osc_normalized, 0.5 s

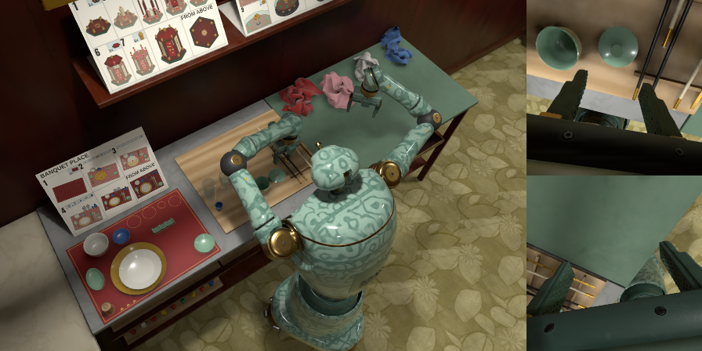R 413 -416 233, 1 0 -100, -76 -66 -1, 99. L 450 -33 154, 0 11 -99, -3 -99 -11, 60. Base. Camera -305 665 1627, 42 -33 -84, -58 -81 3

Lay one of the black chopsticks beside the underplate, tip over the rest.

[0.000, -0.002, -0.001, 0.000, 0.000, 0.000, -0.79, 0.033, -0.473, -0.089, -0.131, 0.008, 0.029, -0.08, 0.000, 0.000, 0.000]
